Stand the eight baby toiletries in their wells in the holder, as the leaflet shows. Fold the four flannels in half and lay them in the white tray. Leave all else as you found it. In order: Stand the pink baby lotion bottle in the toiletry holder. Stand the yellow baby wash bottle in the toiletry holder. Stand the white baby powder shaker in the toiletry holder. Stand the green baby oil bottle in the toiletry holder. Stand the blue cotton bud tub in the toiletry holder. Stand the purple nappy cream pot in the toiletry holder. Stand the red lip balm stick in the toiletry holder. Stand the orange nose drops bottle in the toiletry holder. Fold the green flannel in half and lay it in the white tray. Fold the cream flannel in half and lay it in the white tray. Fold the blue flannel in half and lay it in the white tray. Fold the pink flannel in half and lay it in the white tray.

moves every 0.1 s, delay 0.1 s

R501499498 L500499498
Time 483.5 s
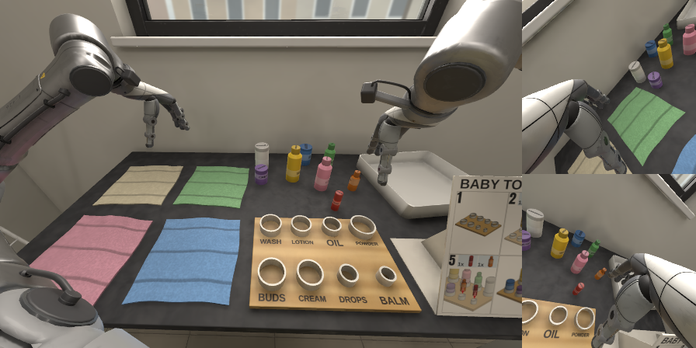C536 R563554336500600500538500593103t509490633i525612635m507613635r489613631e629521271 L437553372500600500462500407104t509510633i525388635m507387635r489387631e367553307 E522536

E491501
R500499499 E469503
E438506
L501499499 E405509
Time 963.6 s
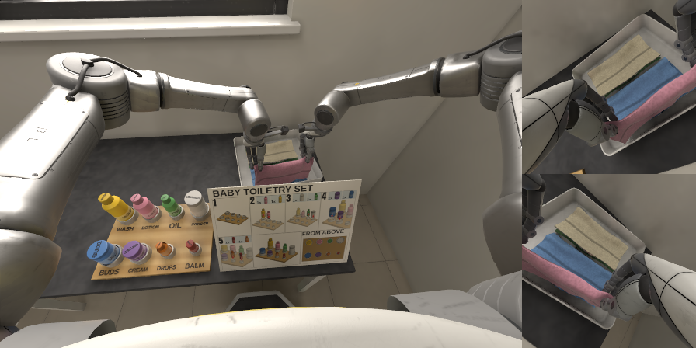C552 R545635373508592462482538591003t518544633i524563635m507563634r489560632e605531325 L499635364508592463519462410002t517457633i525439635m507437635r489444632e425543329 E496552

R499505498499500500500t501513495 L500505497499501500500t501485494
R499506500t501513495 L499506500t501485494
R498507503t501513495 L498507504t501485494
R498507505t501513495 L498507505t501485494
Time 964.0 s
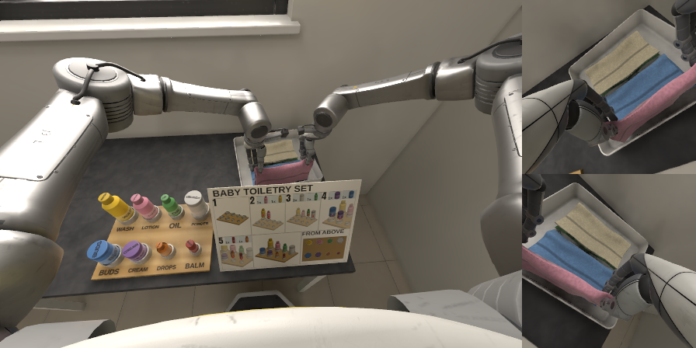C552 R545638374508592462482539590003t518544633i524563635m507563634r489560632e604533326 L499638364507592462518461410002t517457633i525439635m507437635r489444632e425545330 E496552

R498507506t501513495 L497507506t501485494
R498506506501500500500t501513495 L497507506501500500500t501485494
R497506506502500500500t501513495e490506506 L498507506502500500500t501485494
R497506506502500500500t501513495e491505505 L498506506502500500500t501485494
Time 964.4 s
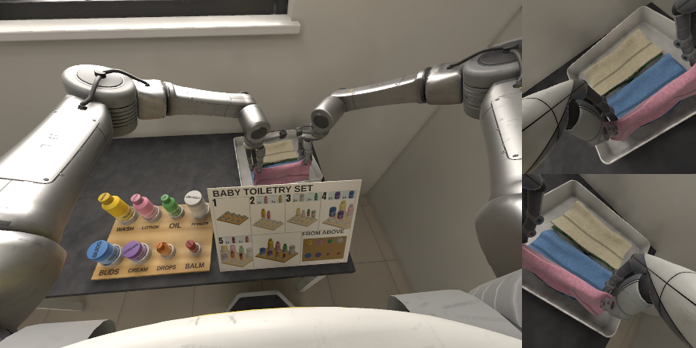C552 R544642377507592462482538591003t518544633i524563635m507563634r489560632e601536327 L498642368507592463518462409002t517457633i525439635m507437635r489444632e426548329 E496552

R498506506502500500500t501513495e493507504 L497506506502500500500t501485494
R498507505502500500500t501513495e495510503 L497506506502500500500t501485494
R498506506503500500500t501513495 L498506506502500500500t501485494
R498506506503500500500t501513495 L498506505503500500500t501485494
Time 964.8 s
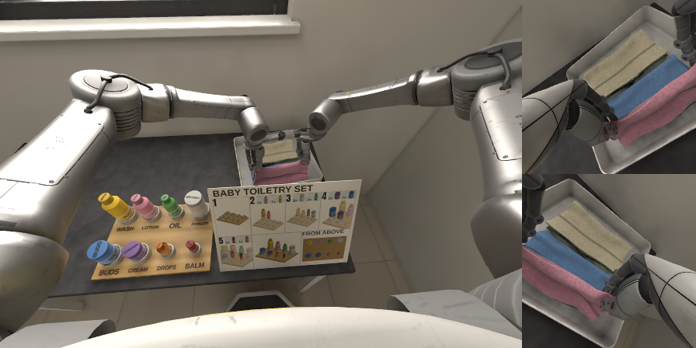C552 R543645381507594466481535592003t518544633i524563635m507563634r489560632e599538328 L497645371507594465518465408002t517457633i525439635m507437635r489444632e427550329 E496552

R498506506502500500500t501513495 L498506506t501485494
R498507505502500501500t501513495 L498507505502499501500t501485494
R497507505503500501500t501513495 L498507505503499501500t501485494
R498507506503500500500t501513495 L498507505503500500500t501485494
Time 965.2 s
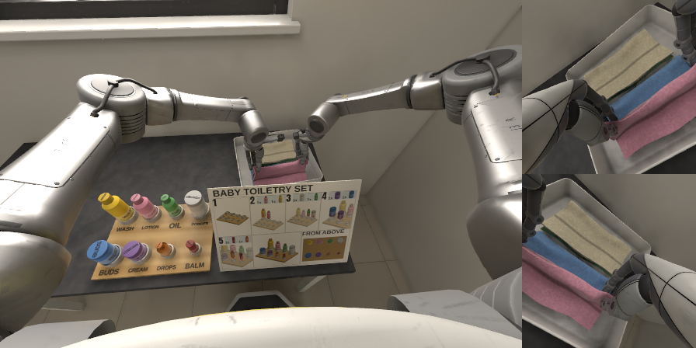C552 R542649384506595469481532593003t518544633i524563635m507563634r489560632e598541329 L497649374506595469519468407002t517457633i525439635m507437635r489444632e429552330 E496552

R498506506503500500500t501513495 L497507505503501500500t501485494
R497506505t501513495 L497507506t501485494
R497506505503500500500t501513495 L497506506502500501500t501485494
R498507505503500500500t501513495 L498506506503499501500t501485494
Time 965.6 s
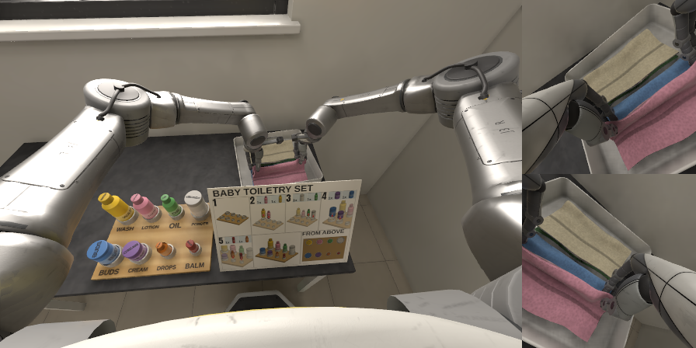C552 R542652387506596472481528594003t518544633i524563635m507563634r489560632e596544330 L496652377505596471519471406002t517456633i525439635m507437635r489444632e430554329 E496552

R498507505503500500500t501513495 L498507506503500500500t501485494
R498506506502500501500t501513495 L498507506503500500500t501485494
R498505506502500501500t501513495 L498506505t501485494
R498505504502500500500t501513495 L498505504502500500500t501485494
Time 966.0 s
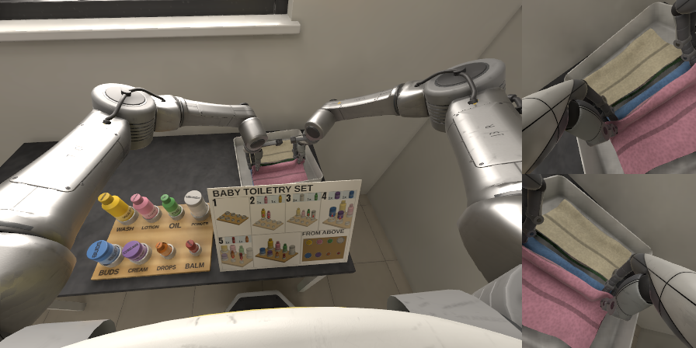C552 R541655390505597474481526595003t518544633i524563635m507563634r489560632e595547331 L495655380505597474519474405002t517456633i525439635m507437635r489444632e432556329 E496552

R498504503502500500500t501513495 L498503503502500500500t501485494
R498502502t501513495 L498502502t501485494
Rt501513495 L499501500501500500500t501485494
R499499499501500500500t501513495 L499500499t501485494
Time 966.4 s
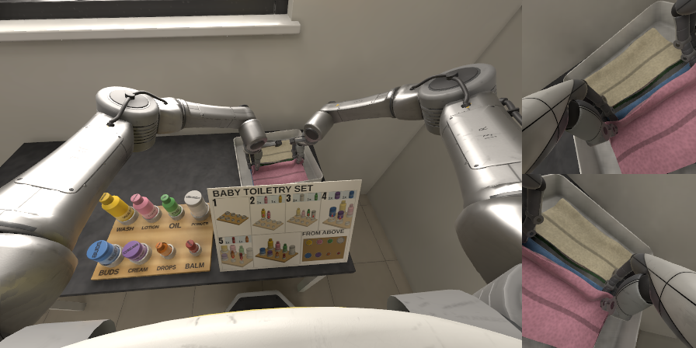C552 R541657391505597476481525595003t518544633i524563635m507563634r489560632e594548331 L495657382505597476519476405002t517456633i525439635m507437635r489444632e432557329 E496552

Rt501513495 Lt501485494
Rt501513495 Lt501485494
Rt501513495 Lt501485494
Rt501513495 Lt501485494
Rt501513495 Lt501485494
R499499500t501513495 L499498500t501485494
Rt501513495 L499498501t501485494
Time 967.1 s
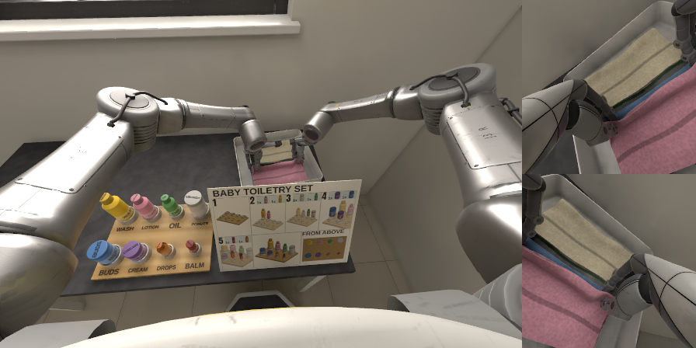C552 R541657392505597476481524595003t518544633i524563635m507563634r489560632e593548331 L495657382505597476519476405002t517456633i525439635m507437635r489444632e432557329 E496552

R499499501501500500500t501513495 L499499501501500500500t501485494
R498498502t501513495 L498499502t501485494
R498498503501500500500t501513495 L498498503501500501500t501485494
R498498503t501513495 L498498504502500501500t501485494
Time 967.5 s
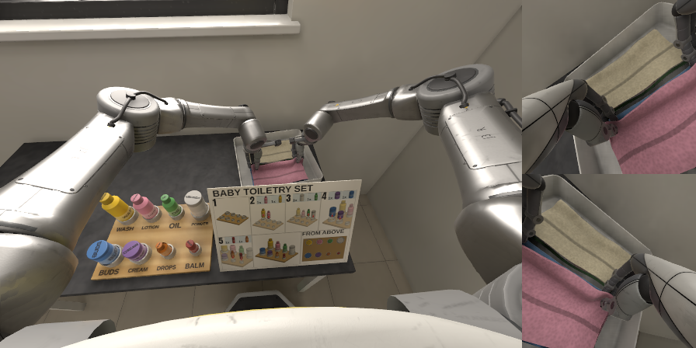C552 R541656393505597478481523595003t518544633i524563635m507563634r489560632e593549331 L494656384504597477519477405002t517456633i525439635m507437635r489444632e433557329 E496552

R498498503501500500500t501513495 L499499504t501485494
R498498504502500500500t501513495 L499499503t501485494
R498499503t501513495 L498499502501500500500t501485494
R498499502t501513495m500496499 L498498502t501485494
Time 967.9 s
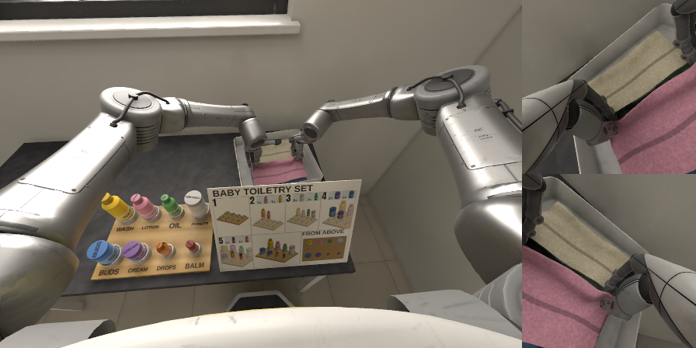C552 R540656395505598479481522596003t518544633i524563635m507564634r489560632e592549332 L494656386504598479519479404002t517456633i525439635m507437636r489444632e434558329 E496552

Rt501513495 Lt501485494
R499498499501500500500t501513495 L499499500501500500500t501485494
Rt501513495r500499500 Lt501485494
Rt501513495 Lt501485494
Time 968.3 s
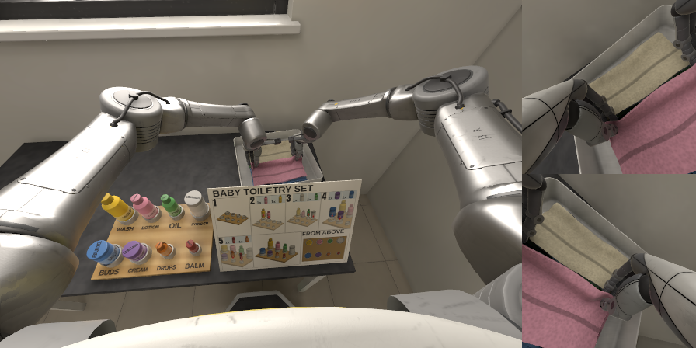C552 R540656396505598480481521596003t518544633i524563635m507563635r489560632e592549332 L494656386503598480519479404002t518456633i525439635m507437636r489444632e434557329 E496552

R499499499t501513495 Lt501485494
Rt501513495 Lt501485494
Rt501512495 Lt501486495i498509497
R499497498501500501500t500505498i500496498m500499499r500504500 L499497498501499499500t500494497i499504498m500502498r500495500
R499496499502499501500t498493501i501503500m500504500r500509500 L499496498502499499500t499506500i499495500m500496499r500489500
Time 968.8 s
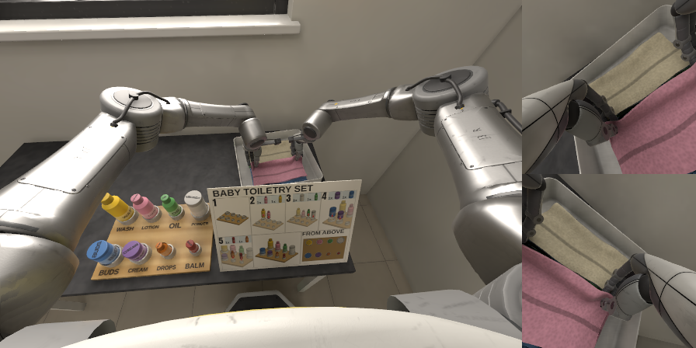C552 R540656396504598480481520596003t518544633i524563635m507564635r489560632e592549331 L494656386504598480520480404003t517457633i525439635m507437635r489443632e433557329 E496552

R499496499503499501500t498487502i501507501m500507501r500508499 L499496499503500500500t498512501i500491500m500493500
R499496499504500501500t498486502i500507501m500507501r500508500 L499497500504500501500t498513502i500491501m500493501r500491500
R499496501505500501500m500504500r500505500 L499497501505500501500r500494500
R498497502505500501500t500497500m500501500 L499497502505500501500t499503500i500498500m500499500
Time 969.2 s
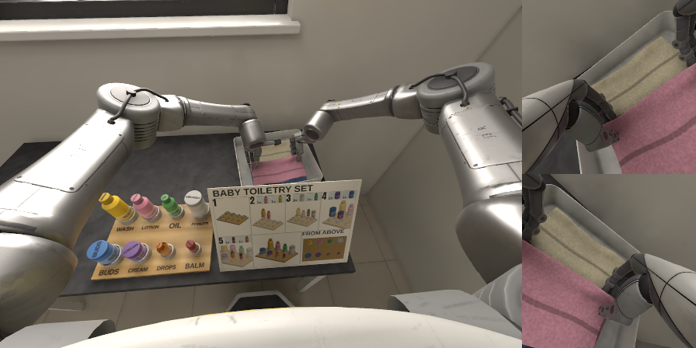C552 R540655397502599487479513597025t515530635i525571636m507571635r489571631e593547331 L494655388503599487520487403024t515470635i525429636m507429636r489429632e433555330 E496552

R498498503505500501500 L499498503505500501500
R498498503504500501500t500501500 L498498503504500501500
R498498503503500500500 L498497504503500501500
R498496503503500500500 L498496504503500501500
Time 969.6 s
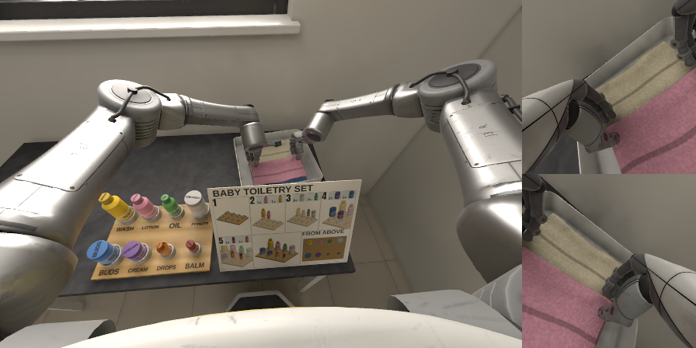C552 R539654400501600492479508598024t515530635i525571636m507571635r489571631e593547332 L493654390502600492520492402024t515470634i525429635m507429635r489428632e434554330 E496552

R498494502 L498494503
R499492501 L498492502
R499489501 L499490501
R498487501 L499488500
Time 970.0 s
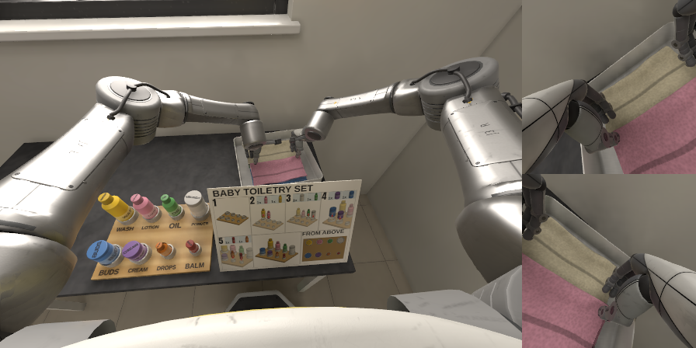C552 R539652401501600493479507598024t515531635i525571636m507571635r489571631e593545331 L493652391501600493520493402024t515470634i525429635m507429635r489428632e434552330 E496552

R498485500 L499485500
R499483499 L499483500
R500481499e500489499 L498481500
R499481498t500499500m500501500r500501500e499491501 L498482499t500501500i500499500m500499500r500499500
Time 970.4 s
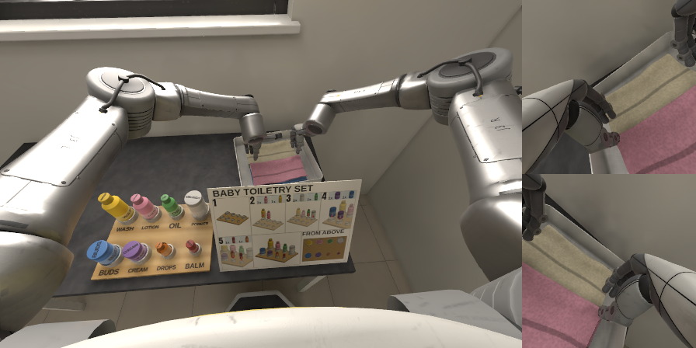C552 R539644401501600493479507598024t515531635i525571636m507571635r489571631e594540331 L493644392501600494520493402024t515470634i525429635m507429635r489428632e433548330 E496552

R498486498 L499486499
R499490499t500498500i500501500m500501500r500501500 L500490498t500502500i500498500m500497500r500498500
R500490498t500498500i500503500m500502500r500502500 L500490498t500502500i500498500r500498500
R499487498i500502500m500501500r500501500 L499487499t500502500i500498500
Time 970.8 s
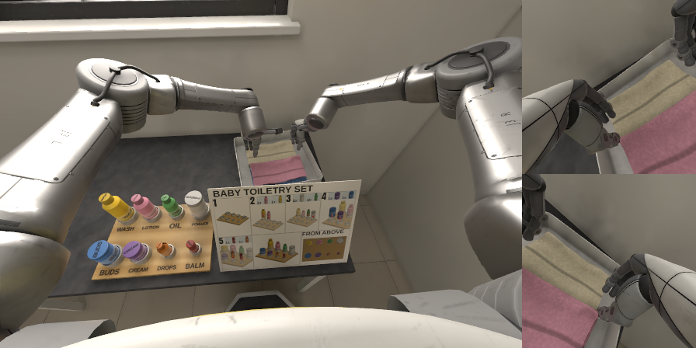C552 R539640401501600493479507598028t515528635i525573636m507573635r489573631e595537330 L493640392501600493520493402029t515472634i525427635m507427635r489426632e432545330 E496552

R499484498t499496500i500504500m500504500r500504500 L498484499t499504500i500496500m500496500r500496500
R499482497t500499500i500501500m500501500r500501500 L499482498t500502500i500498500m500498500r500498500
R499481497t499496500i500504500m500504500r500504500 L500482497t499505500i500496500m500495500r500495500
R499482497t500499500i500501500m500501500r500501500 L499482497t500502500i500499500m500498500r500498500
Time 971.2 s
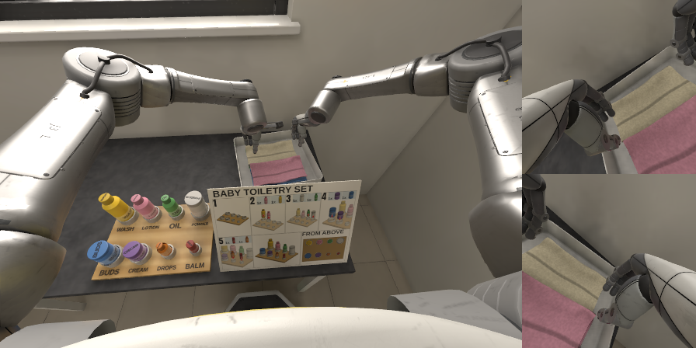C552 R539633401501600493479507598034t514525635i525576636m507576635r489577631e597533329 L493633391502600494520493402037t514476634i525423635m507422635r489422632e430540330 E496552

R499482497t499496500i500504500m500504500r500504500 L499481498t499505500i500496500m500496500r500496500
R499481497t500500499i500500499m500501500r500501500 L499482497t500502500i500498500m500499500r500499500
R499482497t499497500i500503500m500504500r500504500 L499483497t499504500i500495500m500496500r500496500
R498482496t500499500i500501500m500501500r500501500 L499482497t500501500i500498500m500499500r500499500
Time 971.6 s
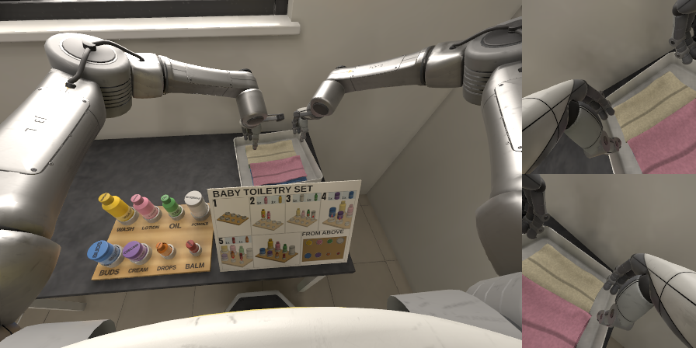C552 R539625400501600493479507598039t514523634i525579635m507579636r489580632e599529328 L493625391501600494520493402044t514479634i525419635m507419635r489418632e429535330 E496552

R499481497501500500500t499496500i500504500m500504500r500504500 L499481497501500500500t499504500i500496500m500496500r500496500
R499482497t500498500i500501500m500501500r500501500 L499482497t500502500i500499500m500498500r500498500
R499483496t499496500i500504500m500504500r500504500 L499482497t499505500i500496500m500495500r500495500
R499482497t500499500i500501500m500501500r500501500 L499482497t500501500i500499500m500499500r500499500
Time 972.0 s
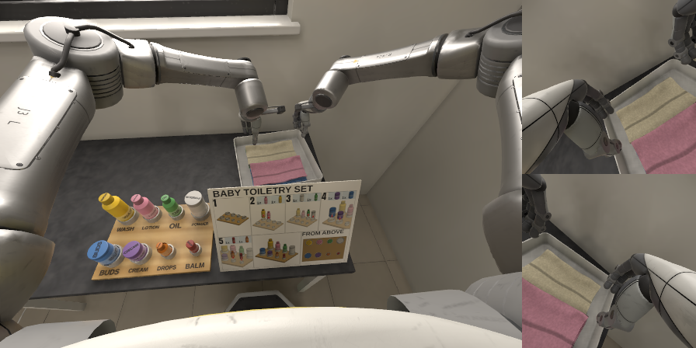C552 R539619400501600494479506598045t514520634i525581635m507582636r489582632e601524326 L493618390501600495520494402050t513482634i525416635m507416635r489415632e427530329 E496552

R499482497t499496500i500504500m500504500r500504500 L499482497t499504500i500496500m500496500r500496500
R499483497t500499500i500501500m500501500r500501500 L499483497t500501500i500498500m500499500r500499500
R499484497t499496500i500504500m500504500r500504500 L499485497t499505500i500495500m500496500r500495500
R499487497t500499500i500501500m500501500r500501500e498494499 L499488497t500501500i500499500m500499500r500499500
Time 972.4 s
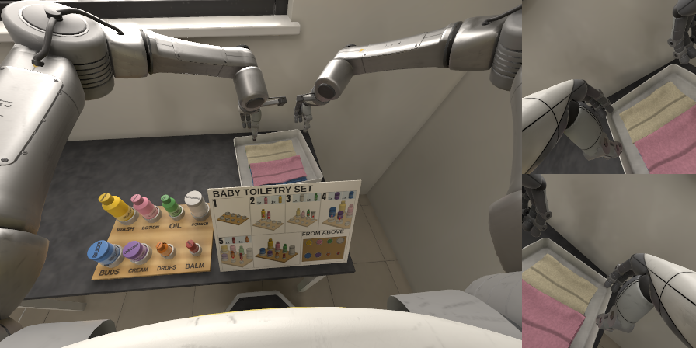C552 R539611399501600494479506598051t513517634i525584635m507585636r488585632e602521324 L493611389501600494520494402056t513485634i525413635m507413635r489412632e426526328 E496552

R499492498t499496500i500504500m500504500r500504500 L499492498t499504500i500496500m499496500r500496500
R498494498501500500500t499493500i500507500m500506500r500506500 L499494499t499506500i500494500m499493500r500494500
Rt498490500i500510500m500509500r500509500 Lt498510500i500491500m500490500r500491500
Rt498489500i500511500m499510500r500510500 Lt498511500i500490500m500489500r500489500
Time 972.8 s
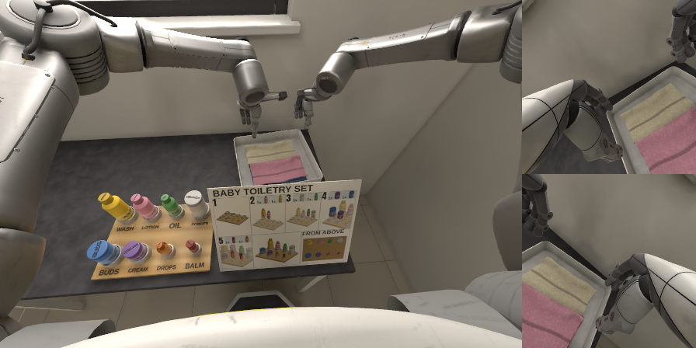C552 R539609399501600495479505598065t512510634i525592636m507592636r488592632e602518324 L493609389501600494520494402071t512492634i525406635m506405636r489405632e425524328 E496552

Rt498489500i500510500m499511500r500511500 Lt498511500i500489500m500490500r500489499
Rt498490499i500510500m500511500r500511500 Lt498510499i500489500m500490500r500489499
R499499499t498490499i500508500m500511499r500511500 Lt498510499m500489500r500491500
Rt499490499i500510500m500510500r500509500 Lt499507499r500493500
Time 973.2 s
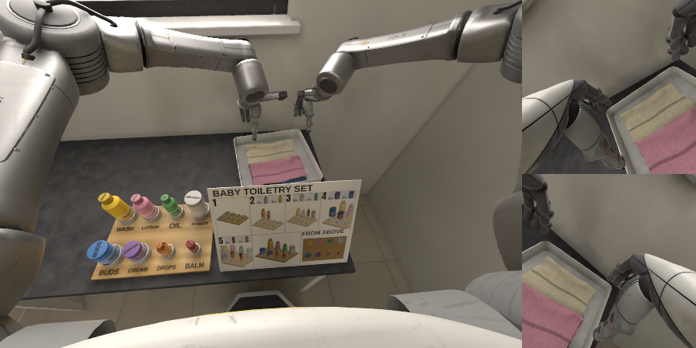C552 R539609399501600495479505598093t510497634i525606636m506606636r488607632e602518324 L493609389501600494520494402099t509506634i525392635m506391636r488391631e425524328 E496552

Rm500507500r500507499 Li500496499
hold
hold
Ri500501500
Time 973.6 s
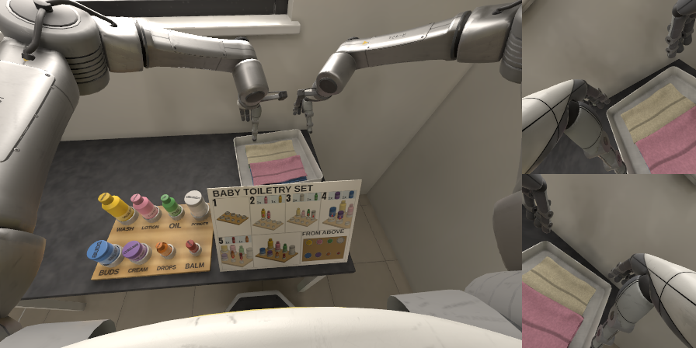C552 R539609399501600495479505598103t509490633i525612635m506613636r488614631e602518324 L493609389501600494520494402104t509510633i525388635m506387636r488387631e425524328 E496552

hold
hold
hold
hold
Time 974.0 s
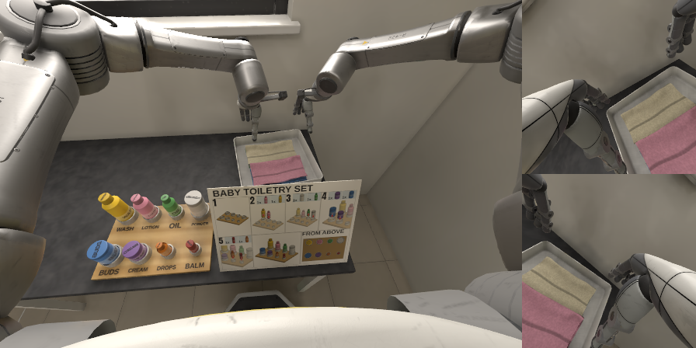C552 R539609399501600495479505598103t509490633i525613635m506613636r488614631e602518324 L493609389501600494520494402104t509510633i525388634m506387636r488387631e425524328 E496552

hold
hold
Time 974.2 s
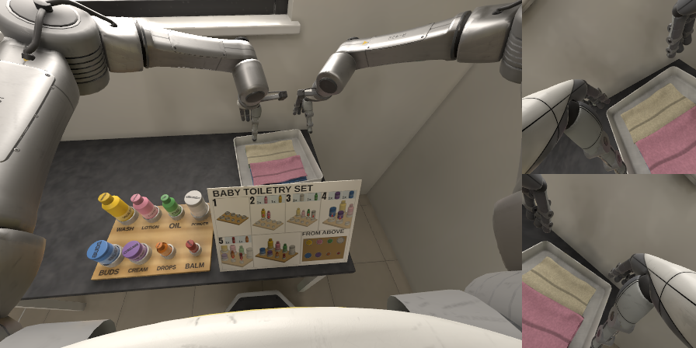C552 R539609399501600495479505598103t509490633i525613635m506613636r488614631e602518324 L493609389501600494520494402104t509510633i525388634m506387636r488387631e425524328 E496552

hold
hold
hold
hold
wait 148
done
